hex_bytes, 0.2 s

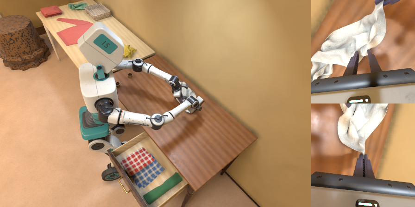R 394 1263 1007, 43 81 40, 64 -59 50, 2. L 262 1282 1106, 36 93 7, -15 13 -98, 30. Base. Camera 2118, 3 77 64, 100 -3 0

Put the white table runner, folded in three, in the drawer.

800800800800800800F5481F7F484D81E817956C3A800800800
